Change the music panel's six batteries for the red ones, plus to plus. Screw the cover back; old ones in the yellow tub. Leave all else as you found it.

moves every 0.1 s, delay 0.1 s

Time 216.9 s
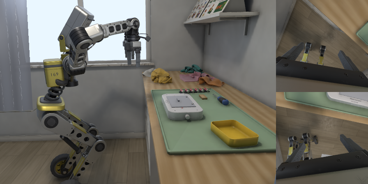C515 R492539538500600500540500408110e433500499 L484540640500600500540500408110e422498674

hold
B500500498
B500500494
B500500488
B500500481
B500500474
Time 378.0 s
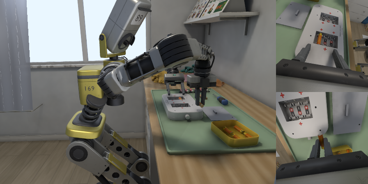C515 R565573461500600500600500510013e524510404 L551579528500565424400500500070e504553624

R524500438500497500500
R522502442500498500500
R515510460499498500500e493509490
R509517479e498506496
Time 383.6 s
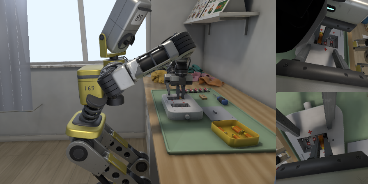C515 R554582517500600500600500500013e539508449 L551579528500565424400500500070e504553624

R507478472500499500500e493490473
R511487451e491493456
R513494439500498501500e489499447
R514499436500497500500e487504446
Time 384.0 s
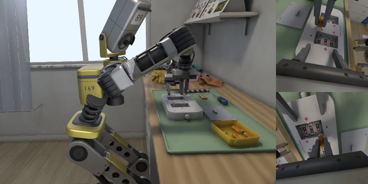C515 R557573505500600500600500501013e536504438 L551579528500565424400500500070e504553624

R514501436499497500500e484507448
R514501435499497500500e482510452
R514501435499497500500e479511455
R515501436500497500500e478512460
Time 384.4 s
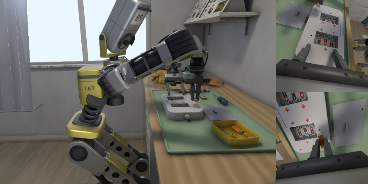C515 R564573477500600500600500505013e530507414 L551579528500565424400500500070e504553624

R515500436500497500500e477512464
R514500436499497500500e478513469
R514500435499497500500e479513473
R514501436499497500500e481513478
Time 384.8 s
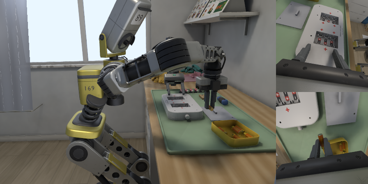C515 R570573449500600501600500510013e520513398 L551579528500565424400500500070e504553624

R514501438e484511483
R513502443499498500500e488510487
R509509460e494509492
R505517479
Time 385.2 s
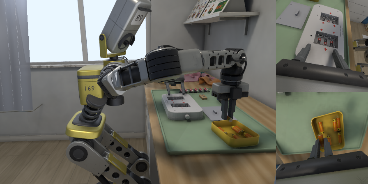C515 R577573423500600500599500513013e513518389 L551579528500565424400500500070e504553624

R503513493
R502504499500499500500
hold
hold
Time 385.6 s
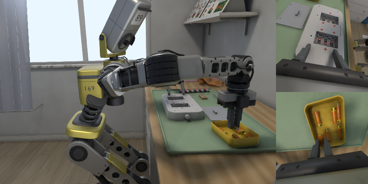C515 R578578417500600500599500514013e513521388 L551579528500565424400500500070e504553624

hold
R501509501 L500495505
R502518501500501500500 L500481511503499502460
R501522500 L504470518505490509460
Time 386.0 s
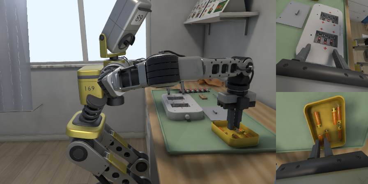C515 R579580417500600500599500514013e513521388 L551578530500566425400499500070e504552624

R500521500 L506471524508481519460
R500518501 L509481527510473526483e500483501
R500514500500500500510 L512493526512467529500e504484499
R499510500500500500504e502502501 L512501524513464530500
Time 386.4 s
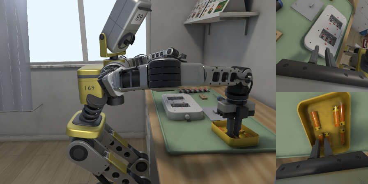C515 R579587417501600500599499514013e514524387 L553567540501575434410472467021e503546625

R499509500 L512504523513462529500
R498499500 L512503522513460527500
R498487500 L511504521513459525500
R498469501 L510503520513459523500
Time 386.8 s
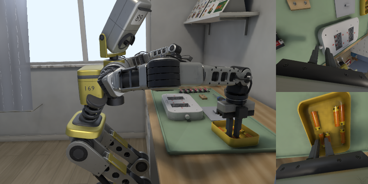C515 R579585417501600500599499514017e513523387 L558569552500587451470453417021e506541624

R494457503 L509502521513458521500
R483456507e488484498 L510503521513456518500
R472460511500500501500 L510503520513455516500
R466464514 L510502521513455514500
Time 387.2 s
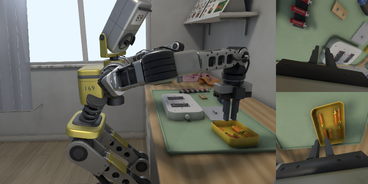C515 R574569419501600500599499514017e510519387 L562570560500594466531467411021e508538623

R466469514 L510503522512454513500
R473477511 L511503523512453510500
R481484508 L512503524513453508500e505493496
R490492504 L512508524512453506500e503492497
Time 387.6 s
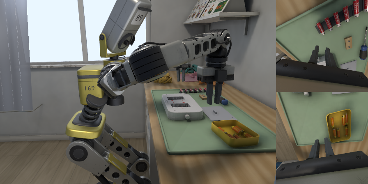C515 R561557424500600500599500514017e503516384 L566571570500599484586492449021e510536621

L510514522511456503500
R500500501 L507519515509468501500
L503521507506481501500
L501514502502491500500
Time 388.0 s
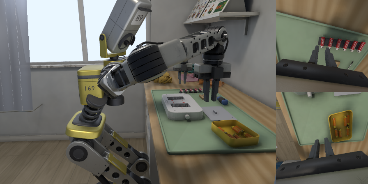C515 R559555425500600500599500514017e502516384 L570577578500600499600500502021e512534620

L500505500
hold
hold
hold
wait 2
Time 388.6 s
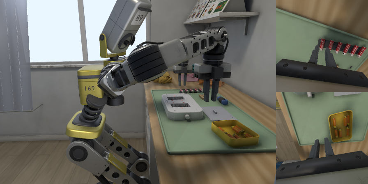C515 R559556425500600500599500514017e502516384 L570579578500600500600500507021e512536620

R499500500
hold
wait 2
L501508500501499500500
L501516500501498500500
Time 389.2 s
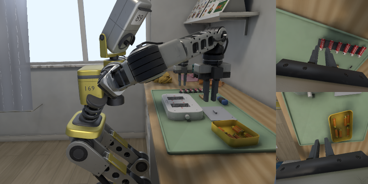C515 R559555425500600500599500514017e502516384 L570579578500600500600500507021e512536620

L500519500
L500517501
L500514500
L500511500
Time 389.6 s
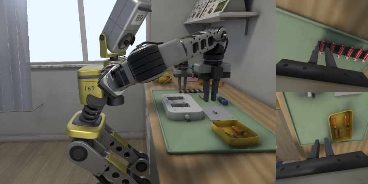C515 R559555425500600500599500514017e502516383 L570586578500600500600500509021e512538620

hold
L500501500500500500479
hold
hold
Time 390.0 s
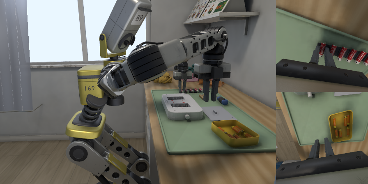C515 R559555425500600500599500514017e502516383 L570589578500600500600500509013e512539620

hold
L500498500
L500489500
L500478499500503500500
L499466496500517500500
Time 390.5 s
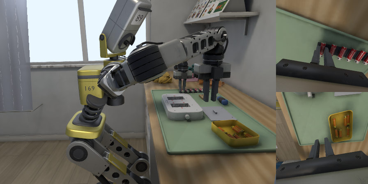C515 R559556425500600500599500514017e502516383 L570587578500600500600500509013e512538620

L496461491500533500500
L491471478500545500500e507486493
L487486467500551501500
L486495463500553501500
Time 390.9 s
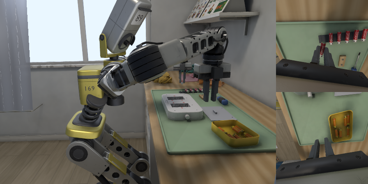C515 R559556425500600500599500514017e502516384 L568573573500600500594500466013e514533618

L486499464500554500500
L486500466500553500500
L487500467500553500500
L488500468499553500500e514499486
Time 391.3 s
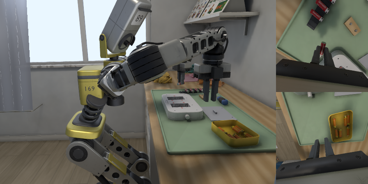C515 R559555425500600500599500514017e502516384 L562572557500600501540501408013e520533613

L487501468499553501500e514498485
L487500468500553501500e516500482
R500500499 L487500467500554500500e517501479
L486500465500554500500e517499477
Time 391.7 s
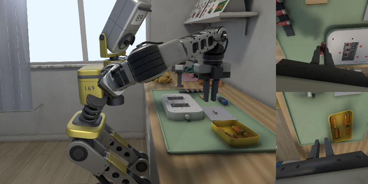C515 R559556425500600500599500514017e502516383 L557572543500600500462500407013e527533607

L485500463500553500500
L485500461499550500500
L485501462499546500500
L488504469500535500500
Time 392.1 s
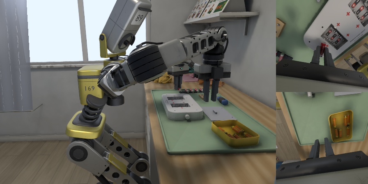C515 R559555425500600500599500514017e502516383 L551572527500600500408500462013e535533595

L492508479500524500500
L496507490499512500500
L498503497
L500500500500500500500
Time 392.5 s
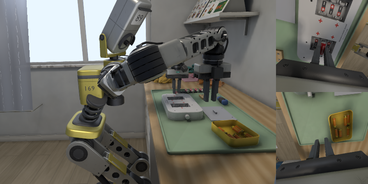C515 R559555425500600500599500514017e502516383 L548575517500600500400500500013e540535587

hold
hold
hold
L499508500
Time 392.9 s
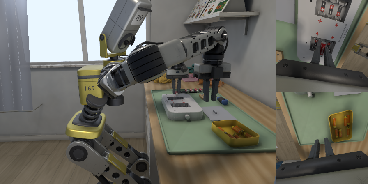C515 R559555425500600500599500514017e502516383 L548575517500600500400500500013e540535587

L499516500
L499517500
L499515500
L500512500e499502503
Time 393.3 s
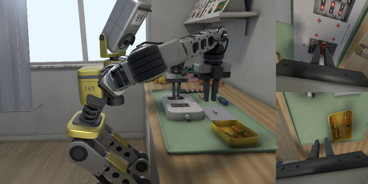C515 R559555425500600500599500514017e502516383 L548581517500600500400500500013e540537587

Re498497500 L500510500e499501501
L500508500
L500511500
L500512500
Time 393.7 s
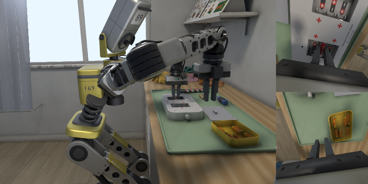C515 R559555425500600500599500514017e502515384 L547584517500600500400500500013e539538588

L500510500
L500511500
hold
hold
hold
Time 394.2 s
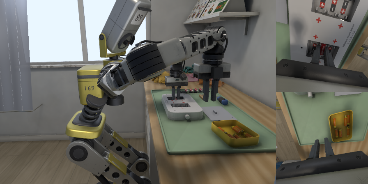C515 R559555425500600500599500514017e502515384 L547585517500600500400500500013e539539588

L500504500
L500500500500500500510
L500499500500500500504
L500497500
L500489500
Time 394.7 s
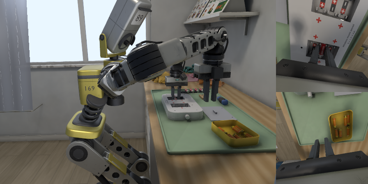C515 R559555425500600500599500514017e502515384 L547584517500600500400500500017e539539588

L501479502500500500503
L505471509
L510469519e491478514
L518479535501499500500e484481528
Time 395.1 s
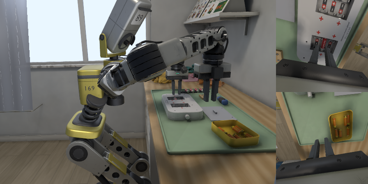C515 R559555425500600500599500514017e502515384 L549575520500600500400500500020e539535589

L525492547500498500500e480495535
L528500553500498501500e478503536
L529501554500498500500
L528500553501498500500
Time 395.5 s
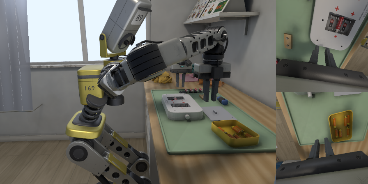C515 R559555425500600500599500514017e502515384 L559571540500600500400500498020e530531602

L528500553501497500500
L528500553
L528501553500498499500
L526507548500498499500
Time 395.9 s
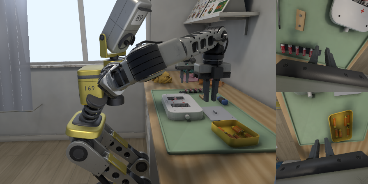C515 R559555425500600500599500514017e502515384 L570571564500600500400500494020e522534612

L522513541501498500500
L514518525
L506520510e497504503
L501513501
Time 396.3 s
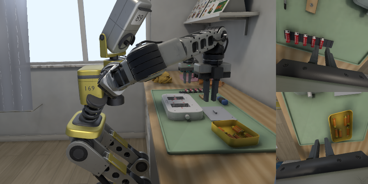C515 R559555425500600500599500514017e502515384 L578577579499600500400499492020e518537616

L500504500
hold
hold
L500500499
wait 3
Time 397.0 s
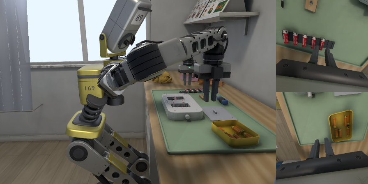C515 R559555425500600500599500514017e502515384 L578579579500600500400500492020e518537616

L500509500
L500517500
L500519500
L501516500
